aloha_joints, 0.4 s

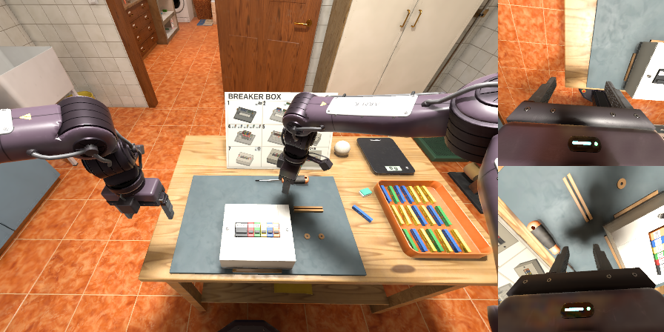R joints 104 20 -122 80 -65 17 86, 550 -123 106, -1 0 -100, -90 44 1, 46. L joints 127 58 -130 123 -73 11 -30, 401 260 173, 0 0 -100, -1 -100 0, 95. Torso joints 751. Base. Camera 136 2 650, 67 1 -74, 1 -100 0
[2.215, 1.006, -2.276, 2.149, -1.274, 0.192, -0.524, 0.86, 1.809, 0.347, -2.135, 1.398, -1.128, 0.305, 1.508, 0.41, 0.751, 0.000, 0.000, 0.000]

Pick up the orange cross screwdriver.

[2.215, 1.007, -2.276, 2.149, -1.274, 0.192, -0.524, 0.86, 1.779, 0.205, -2.237, 1.108, -1.082, 0.452, 1.119, 0.41, 0.751, 0.000, 0.000, 0.000]
